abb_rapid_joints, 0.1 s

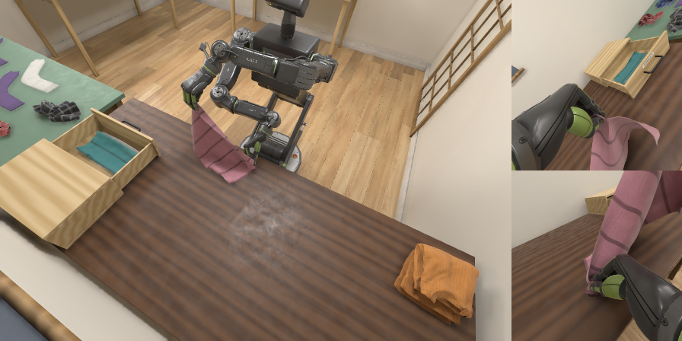R joints 64 -3 -90 90 5 -101 158, 521 119 39, 63 44 -64, 57 -82 0, 0, tips 16 46 125, 22 54 127, 4 47 125, -12 47 122, -28 49 110. L joints 113 0 -89 71 75 -66 52, 559 -142 288, 17 -8 -98, -89 42 -18, 0, tips 14 -40 121, 21 -47 124, 4 -45 125, -13 -46 122, -27 -48 109. Torso joints 314. Base. Camera 1072 392 886, -51 -24 -83, -49 87 5
T_ROB_R: MoveAbsJ [64.2,-3.5,-89.6,89.6,5.4,-101.3,158.0], vmax, fine, tool0;
T_ROB_R: g_MoveTo 0.0;
T_ROB_R: Set_thumb [16.0,45.8,124.8];
T_ROB_R: Set_index [21.8,53.8,126.7];
T_ROB_R: Set_middle [4.4,47.0,124.7];
T_ROB_R: Set_ring [-12.3,47.4,122.0];
T_ROB_R: Set_little [-27.6,49.0,109.6];
T_ROB_L: MoveAbsJ [112.8,0.1,-89.4,70.7,75.2,-66.0,52.2], vmax, fine, tool0;
T_ROB_L: g_MoveTo 0.0;
T_ROB_L: Set_thumb [13.7,-39.8,121.5];
T_ROB_L: Set_index [21.3,-46.8,124.5];
T_ROB_L: Set_middle [4.4,-44.6,124.5];
T_ROB_L: Set_ring [-12.6,-46.4,122.0];
T_ROB_L: Set_little [-27.1,-48.4,109.0];
Set_torso [313.5];
Set_base [0.0,0.0,0.0];

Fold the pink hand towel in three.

T_ROB_R: MoveAbsJ [64.2,-3.6,-89.6,89.5,5.5,-101.3,157.9], vmax, fine, tool0;
T_ROB_R: Set_thumb [21.2,89.8,98.6];
T_ROB_R: Set_index [17.7,25.2,112.2];
T_ROB_R: Set_middle [4.8,36.7,118.4];
T_ROB_R: Set_ring [-12.3,48.0,121.9];
T_ROB_R: Set_little [-27.6,49.8,109.6];
T_ROB_L: MoveAbsJ [112.8,0.1,-89.3,70.7,75.3,-66.1,52.1], vmax, fine, tool0;
T_ROB_L: Set_thumb [20.0,-71.5,103.8];
T_ROB_L: Set_index [17.7,-25.1,112.0];
T_ROB_L: Set_middle [5.2,-34.8,118.4];
T_ROB_L: Set_ring [-12.6,-47.2,122.0];
T_ROB_L: Set_little [-27.5,-49.0,109.0];
